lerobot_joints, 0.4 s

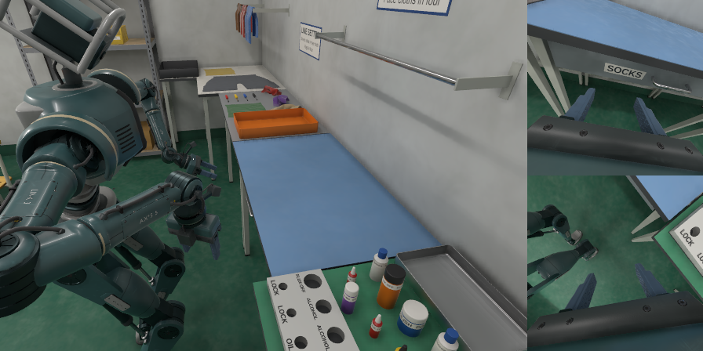R joints 22 91 -32 139 86 -73 -12, 295 -298 929, 8 15 -99, 87 -50 -1, 70. L joints 46 78 -115 115 -57 -52 137, 363 351 769, 88 -7 -47, -6 -100 4, 70. Torso joints 398. Base. Camera 327 -861 1472, 18 83 -52, 98 -22 0
{"right_j1.pos": 21.9, "right_j2.pos": 91.3, "right_j3.pos": -32.1, "right_j4.pos": 138.6, "right_j5.pos": 85.7, "right_j6.pos": -72.9, "right_j7.pos": -12.2, "right_grip.pos": 63, "left_j1.pos": 45.6, "left_j2.pos": 77.7, "left_j3.pos": -115.4, "left_j4.pos": 115.2, "left_j5.pos": -56.9, "left_j6.pos": -52.4, "left_j7.pos": 136.6, "left_grip.pos": 63, "t1.pos": 398.3, "forward.pos": 0.0, "left.pos": 0.0, "turn_left.pos": 0.0}

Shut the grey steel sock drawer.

{"right_j1.pos": 21.9, "right_j2.pos": 91.3, "right_j3.pos": -32.1, "right_j4.pos": 138.6, "right_j5.pos": 85.7, "right_j6.pos": -73.0, "right_j7.pos": -12.1, "right_grip.pos": 63, "left_j1.pos": 46.0, "left_j2.pos": 88.8, "left_j3.pos": -115.2, "left_j4.pos": 117.7, "left_j5.pos": -66.2, "left_j6.pos": -42.0, "left_j7.pos": 144.3, "left_grip.pos": 63, "t1.pos": 398.2, "forward.pos": 0.1, "left.pos": 0.0, "turn_left.pos": 0.0}
